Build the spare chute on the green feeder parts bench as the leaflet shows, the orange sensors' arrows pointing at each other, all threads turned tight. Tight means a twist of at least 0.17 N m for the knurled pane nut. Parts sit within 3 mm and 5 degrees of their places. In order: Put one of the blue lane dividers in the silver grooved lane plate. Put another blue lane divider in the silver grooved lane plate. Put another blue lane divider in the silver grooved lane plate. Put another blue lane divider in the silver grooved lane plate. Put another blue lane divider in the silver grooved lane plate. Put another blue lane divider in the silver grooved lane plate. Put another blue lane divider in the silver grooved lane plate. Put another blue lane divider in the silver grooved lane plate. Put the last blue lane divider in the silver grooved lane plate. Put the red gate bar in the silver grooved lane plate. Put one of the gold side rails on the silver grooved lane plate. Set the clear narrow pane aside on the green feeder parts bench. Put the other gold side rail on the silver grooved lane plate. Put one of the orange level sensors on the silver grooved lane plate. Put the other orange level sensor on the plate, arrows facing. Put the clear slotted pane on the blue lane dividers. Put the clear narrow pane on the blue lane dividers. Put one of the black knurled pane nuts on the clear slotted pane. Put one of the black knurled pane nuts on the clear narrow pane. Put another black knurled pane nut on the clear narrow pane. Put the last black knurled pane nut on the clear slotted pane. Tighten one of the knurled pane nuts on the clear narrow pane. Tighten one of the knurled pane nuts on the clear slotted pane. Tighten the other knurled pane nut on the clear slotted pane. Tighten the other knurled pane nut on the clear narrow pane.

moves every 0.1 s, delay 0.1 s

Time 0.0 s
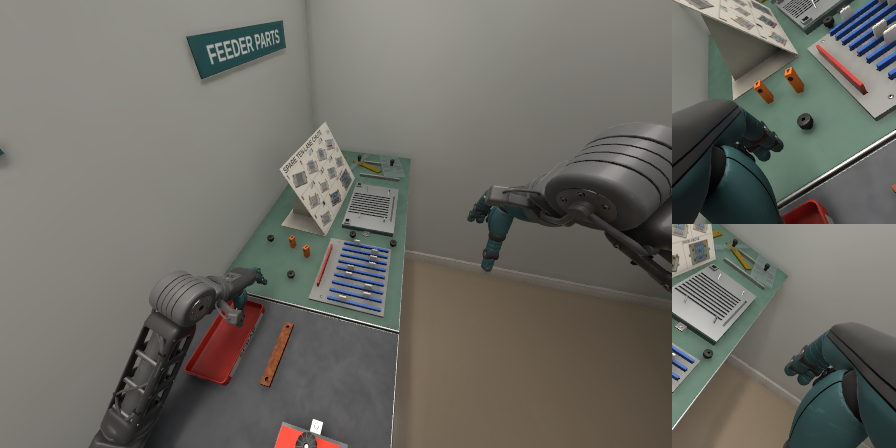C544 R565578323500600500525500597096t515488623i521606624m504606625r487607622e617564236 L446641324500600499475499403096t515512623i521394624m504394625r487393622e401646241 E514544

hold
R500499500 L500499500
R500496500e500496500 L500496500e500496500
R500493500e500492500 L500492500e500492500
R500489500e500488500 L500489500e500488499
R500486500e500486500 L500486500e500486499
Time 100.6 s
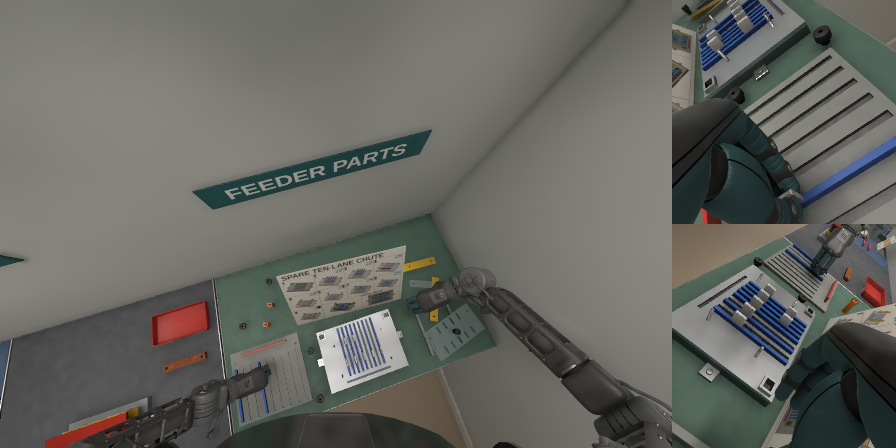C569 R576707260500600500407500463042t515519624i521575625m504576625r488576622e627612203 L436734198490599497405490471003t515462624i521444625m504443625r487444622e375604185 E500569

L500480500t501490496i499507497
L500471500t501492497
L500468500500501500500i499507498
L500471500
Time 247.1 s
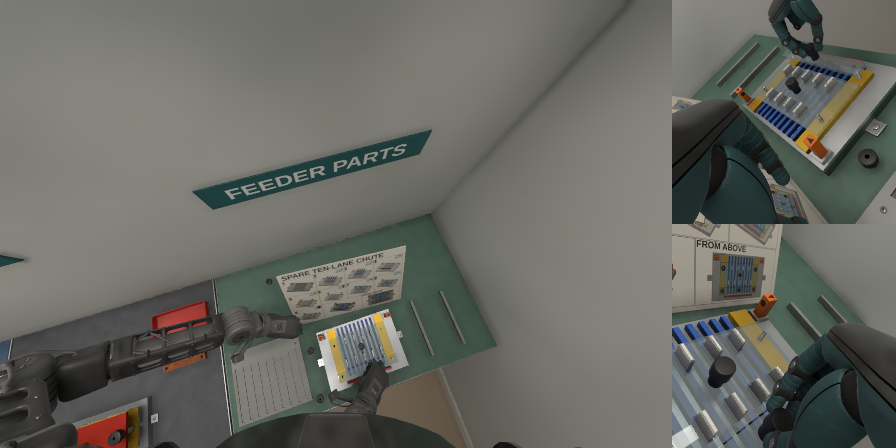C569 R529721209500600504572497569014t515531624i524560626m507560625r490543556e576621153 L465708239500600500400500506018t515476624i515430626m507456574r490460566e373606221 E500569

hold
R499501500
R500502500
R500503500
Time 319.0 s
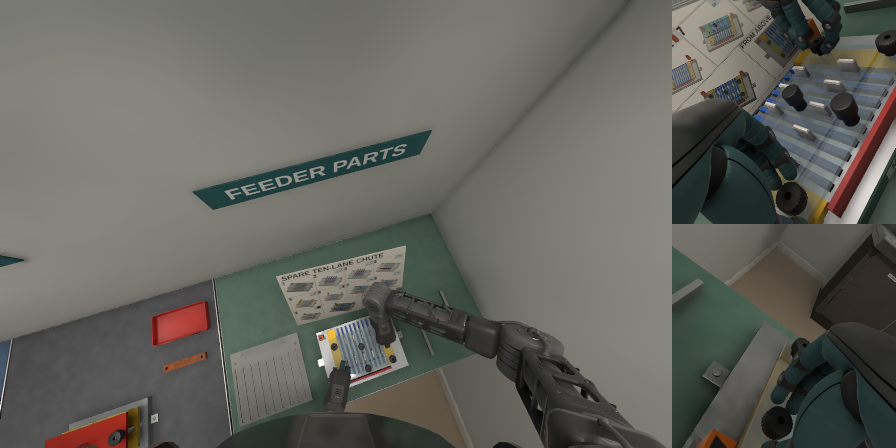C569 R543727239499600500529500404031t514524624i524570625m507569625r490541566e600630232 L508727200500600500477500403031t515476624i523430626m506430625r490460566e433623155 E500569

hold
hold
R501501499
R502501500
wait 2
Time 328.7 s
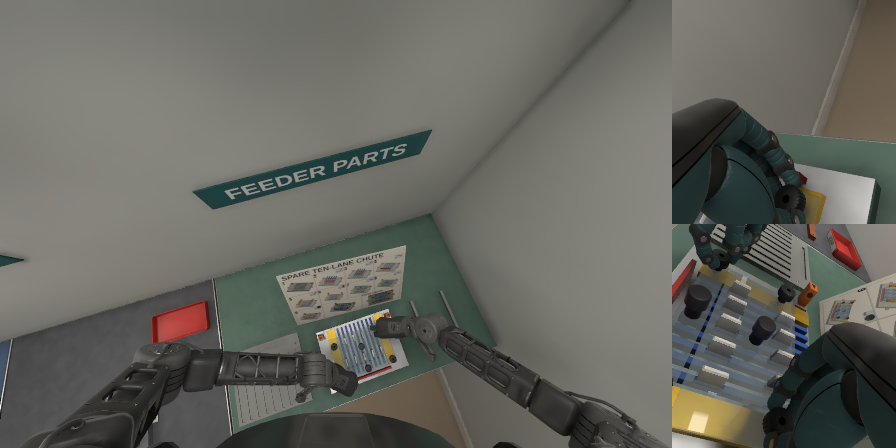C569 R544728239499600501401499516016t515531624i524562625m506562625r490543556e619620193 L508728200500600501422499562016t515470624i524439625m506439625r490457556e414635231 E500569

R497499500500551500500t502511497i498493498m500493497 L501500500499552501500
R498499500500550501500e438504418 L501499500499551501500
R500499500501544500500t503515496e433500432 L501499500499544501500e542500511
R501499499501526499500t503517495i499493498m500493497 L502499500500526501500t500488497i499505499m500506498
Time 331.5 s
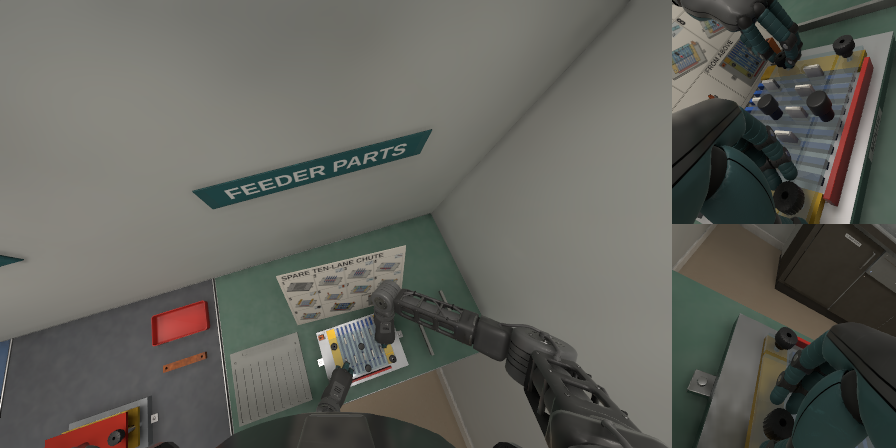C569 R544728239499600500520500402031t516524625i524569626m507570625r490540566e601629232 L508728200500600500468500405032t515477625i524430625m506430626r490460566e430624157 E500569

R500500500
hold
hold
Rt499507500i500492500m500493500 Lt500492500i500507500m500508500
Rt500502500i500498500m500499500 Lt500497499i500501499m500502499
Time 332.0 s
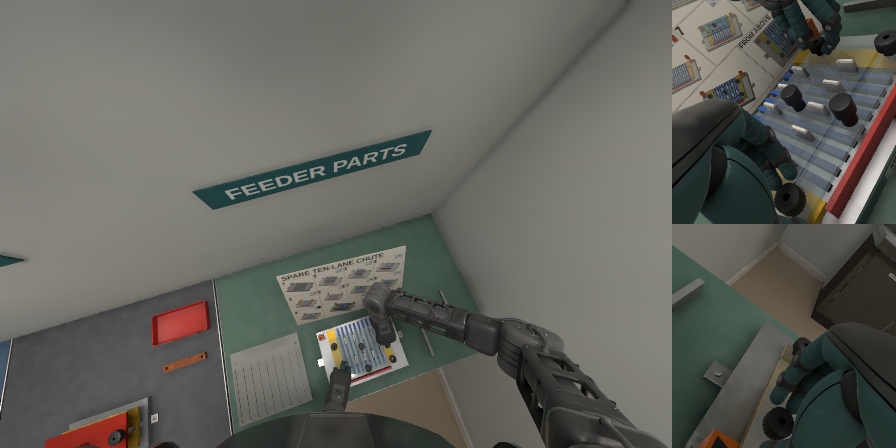C569 R544728239499600500529500404028t515525625i524568626m507568626r490540566e600629233 L508728200500600500477500403028t515475625i524432626m506432626r490460566e433624156 E500569

Rt500508498i499495499m500496499r500500499 Lt501491498i499504499m500505498r500500499
Rt500505500i500494500m500494500r500500501 Lt500496500i500505500m500506500r500501500
Rt500503500i500495500m500495500r500500501 Lt500498501i500508501m500504501r500500501
Rt500497500i500501500m500498500 Lt500502500i500499500m500499500r500500501
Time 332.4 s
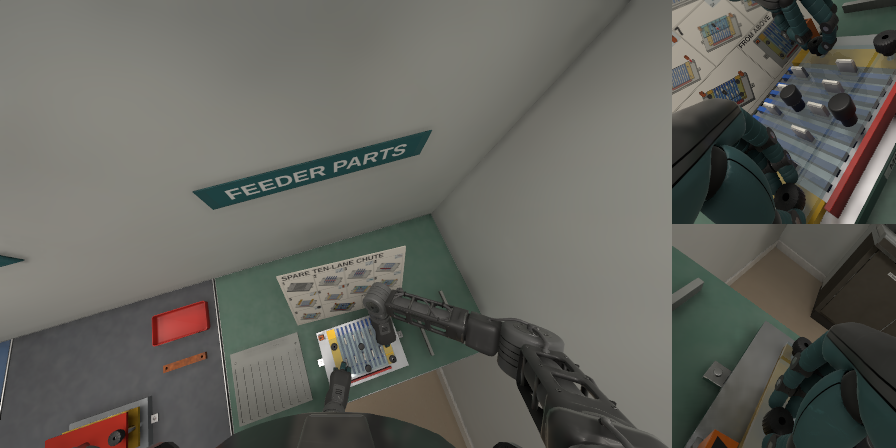C569 R544728239499600500529500404019t515530624i524563626m507564626r490540566e600629233 L508728200500600500477500403019t515470624i524436625m506437626r490460566e433624156 E500569

Rt501506498i499497498m499498498r500500499 Lt501494498i499499499m500501498r500500499
Rt501513496i499494497m499495497r500500497 Lt501487496i499502498m500505497r500500497
R500500500500505500500t501515496i499492498m500494498 L500500501500505500500t501492498i500503499m500504499
R500500500500524500500r500500497 L500500501500524500500t501492498i500504499m500505499r500500497
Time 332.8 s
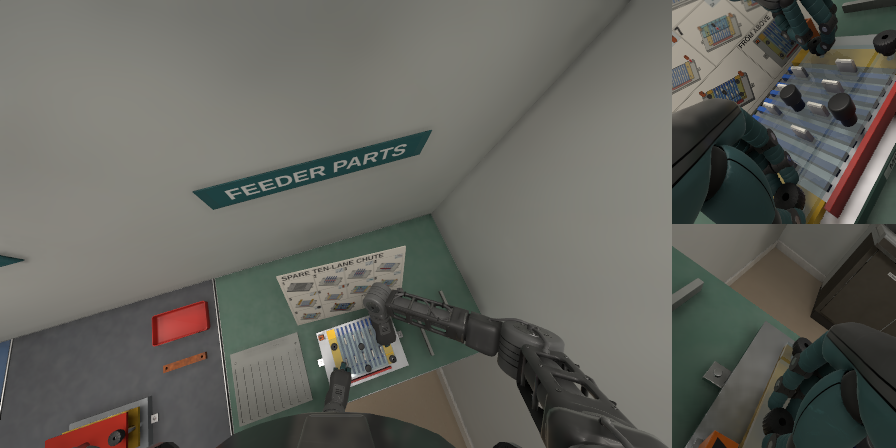C569 R544728239499600500528500404017t515530624i524562625m506563625r490540564e600629233 L508728200500600500477500403017t515469624i523436625m507436625r490460564e432624156 E500569

R500500500500542500500m500494498r500500497 L500500501500542500500t501491497r500500497e463507519
R500500500500549500500t502514496r500500497 L500500500500549500500t500489497i499504499m499506498r500500497
R500500500500548500500t502516495i498493498m499493497r500500497 L501499501500548500500t500487497i499505499r500500497e454518552
R500500500500546500500r500501497 L502499501500546500500t500486496i499506499m500507498r500500497
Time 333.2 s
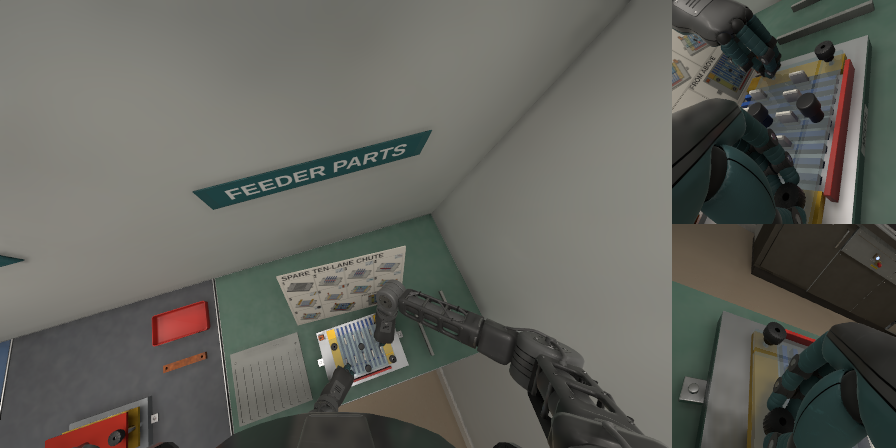C569 R544728239500600500472500404017t515531624i524561625m506563625r490540560e609627223 L508728200499600500428500431016t516469624i523437625m506437625r490460561e416629169 E500569

R500499500501544500500 L500500501500544500500t500484495i499506498m500506497
R500499500501543501500r500501498 L500500500499543500500r500499498e478513578
R500500500501543501500 L500500500499544500500e490509574
R500500500500543501500 L501500500499545500500t499485495m500506498r500499499e500506572
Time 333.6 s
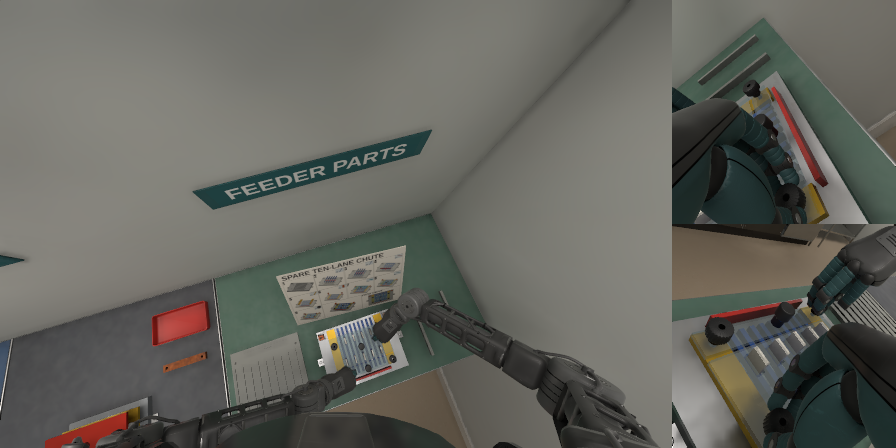C569 R544728239499600500420500440017t515531624i524562625m506563625r490542557e617623211 L508728200499600501401500487016t517469624i523438625m506438624r490459557e406635200 E500569

R500499501500545500500r500501499 L501500500499546501500e510504570
R500499501501547500500 L501499500499547501500r500499499e520501569
R500500500501548500500 L502499500499549500500
R499499501501549501500e488498444 L502500500498550501500e541495567
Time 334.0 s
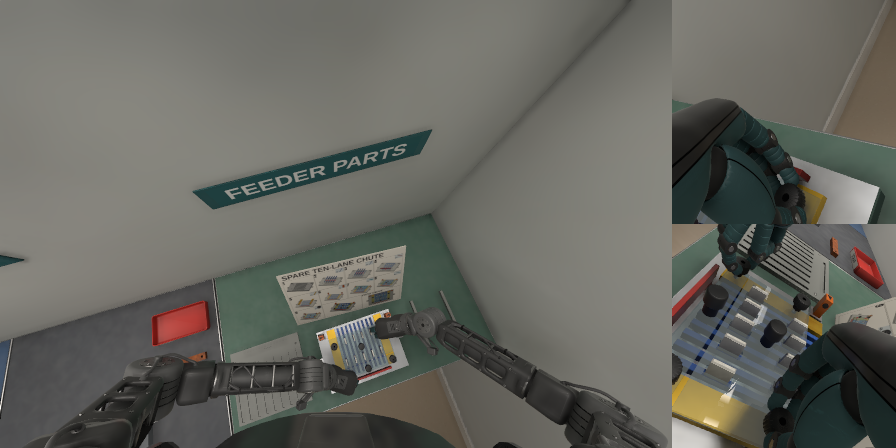C569 R544728239499600500400499502017t515531624i524562625m506563625r490543556e620619197 L508728200500600502414499550016t516469624i523438625m506438625r490458556e413635228 E500569

R498499501501549501500 L502500500499551501500
R498499500501549501500e445506416 L501499499499550501500
R499499501500548500500e429504421 L501499499499548501500
R500499500500534499500 L502499499499534501500t498484495r499499499
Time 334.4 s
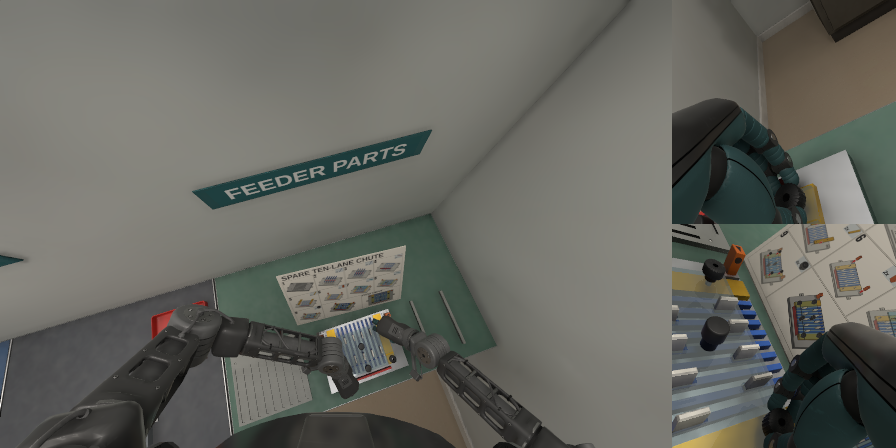C569 R544728239498600501425498566016t514530624i524561625m506561624r490543556e601621166 L508728200501600501468499595016t517469624i523438624m506439625r490458556e432633246 E500569

R500499500500515499500
hold
hold
R500499500501497500500t503513496m500496498 L501499499500498501500t498487496i500504499m500505498
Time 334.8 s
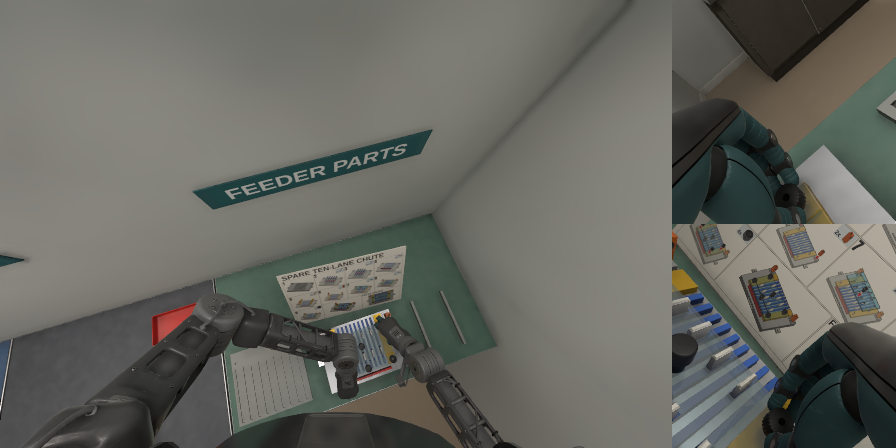C569 R540732239499600501441499580016t514531624i524562625m506562625r490543556e590625160 L505732200500600500488500599016t516469624i523438624m506438625r489457555e432636246 E500569

R500499501501491500500t501506499i499497499m500498499 L501500499500492500500t499494498i500502499m500502499
R499499501500476500500t500499500i500501500m500501500e546500539 L501500499500476500500t500501500i500499500m500499500
R499500501500460499500t499497500i500503500m500503500e559498562 L501500499500460500500t500503500i500497500m500497500
R501500501500451499500t500497499i500505500m500505500e553497572 L500500500500451500500t501504500i500495500m500495500
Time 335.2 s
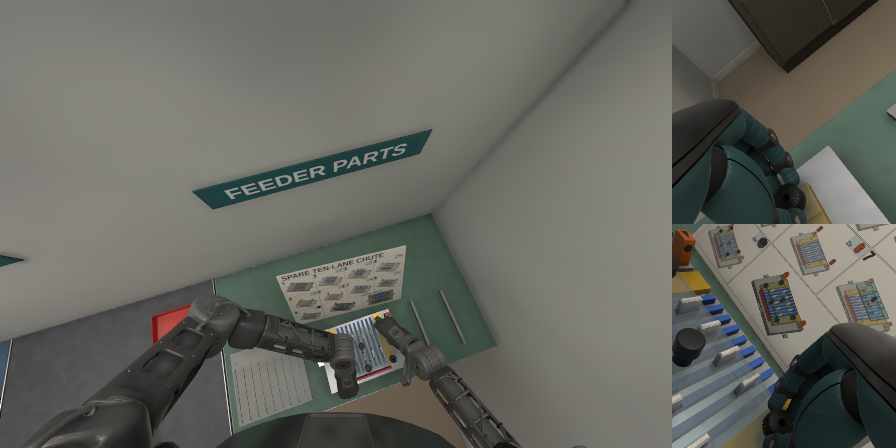C569 R544727239499600502424498565020t514528624i524563626m506563625r490543556e608621174 L509728200500600500466500594019t515471624i524437624m506437625r489457555e427633244 E500569

R502500499499449500500t500496500i500507500m500506501r500499504e538497571 L499500500500449499500
R502501498498449500500r500499505 L499500499500449499500i500499500m500496500r500500501
R501500499499450500500m501503500r500499505 L500500499501451499500t499502500i500499500r500502505
R500500499499452500500t501500500r500499505 L498501499501453500500i500498501m500498500r500501505e473502419
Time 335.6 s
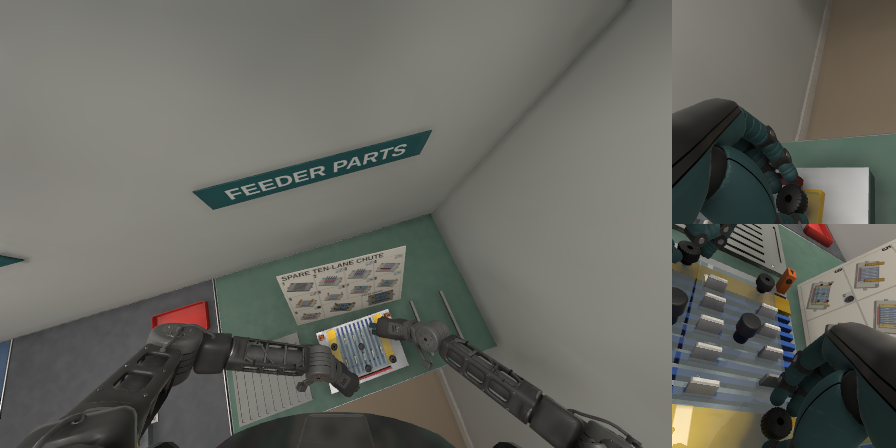C569 R544728240500600502401500490031t514524624i524570625m506569625r490542561e619621199 L509728200500600500409500541027t516475624i524433624m506432625r489458557e410635221 E500569

R500500499499454500500t501500500r500499504 L497501500501454500500r501501505e485498424
R499500501499455500500r500499503 L498501501501455500500r501501505e495494429
R500500501499456500500 L499500500501456500500m501499500r500501505e505492429
R499500500499456500500r500500501 L500500499501456500500e514490431
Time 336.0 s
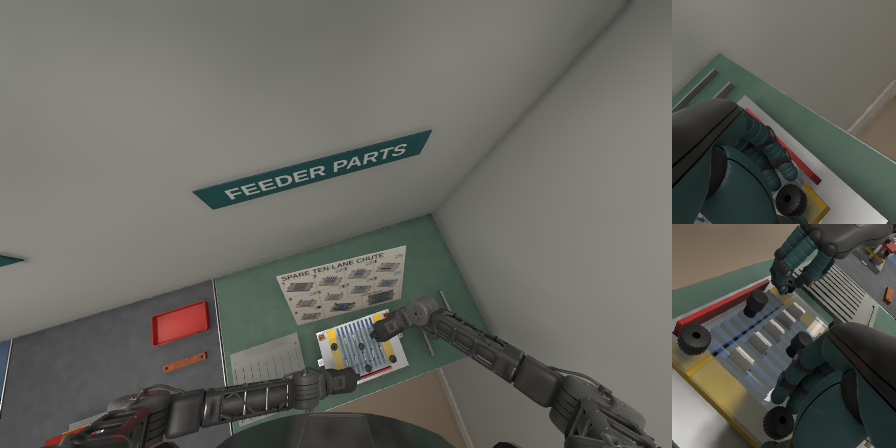C569 R544728240499600501427500432032t515524624i524570626m507570625r490540565e614625213 L509727201500600500403500478030t515476624i524431625m506430625r490459564e406634192 E500569

R499500499499456500500 L501501499501455500500e527486426
R499500500499454500500 L500501500501453500500e541480423
R500501500500451499500 L499501498501450500500i500499500r500501501e549478432
R499500500500448499500 L498501498501447501500
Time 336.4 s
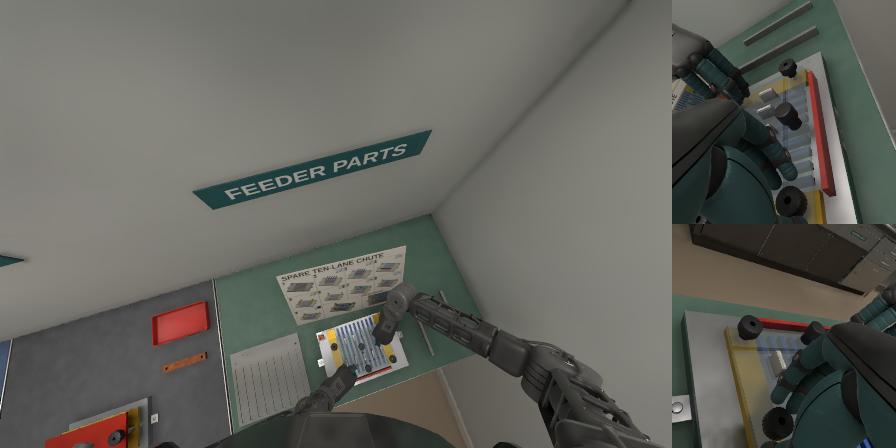C569 R544728239499600500485500401032t515524624i524570626m507570625r490540566e606629225 L509728200500600499437500422031t515476624i524431625m507430625r490459566e420627163 E500569

R499500500500453499500 L500500500501452501500
R500500500500472500500 L501499500501471500500
R500500501 L500499501501489500500
hold
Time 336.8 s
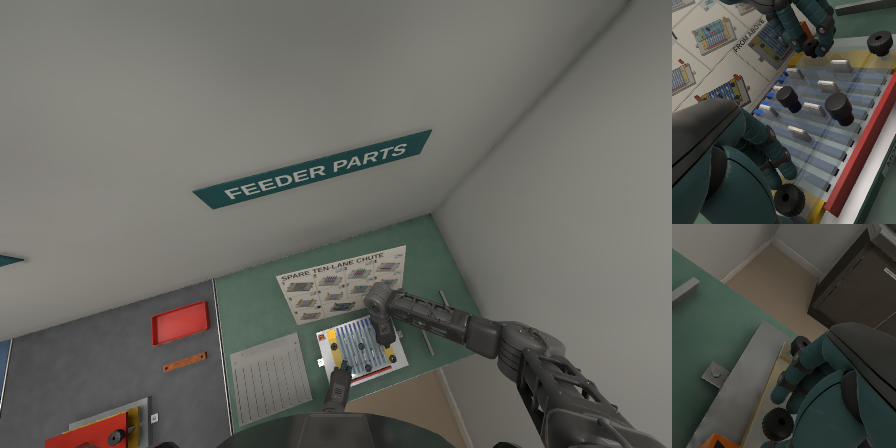C569 R544728239499600500529501404032t515524624i524570626m507570625r490540566e600630232 L508728200500600500477500403031t515476624i524430625m507430625r490460566e433624156 E500569

hold
Rt500508500i500491500m500493500 Lt500493500i500508500m500508500
Rt500512500i500488500m500489500 Lt500489500i500512500m500511500
Rt500502500i500499500m499500500 Lt500497500i500503500m500502500
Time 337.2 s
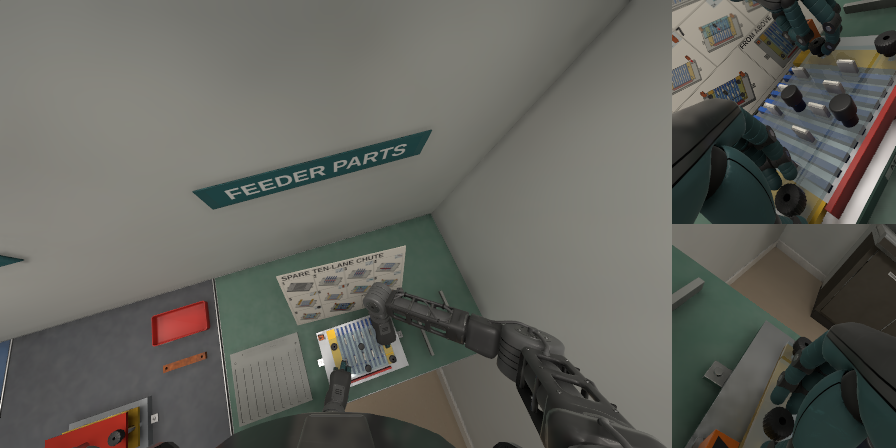C569 R544728240499600500529501404023t515528624i524565626m507566625r490540566e600630232 L508728200500600500477500403023t515472624i524434626m507434625r490460566e433624156 E500569

Rt501505498i499498498m500499499r500500499 Lt500496499i499501499m499500499r500500499
Rt501512496i499495498m500496498r500500497 Lt501489497i499503498m499503498r500500497
Rt502516495i499492498m500493498 Lt502484495i499507498m500507498
R500500499500506500500r500500497 L500500501500506500500i499507498m500506498r500500497
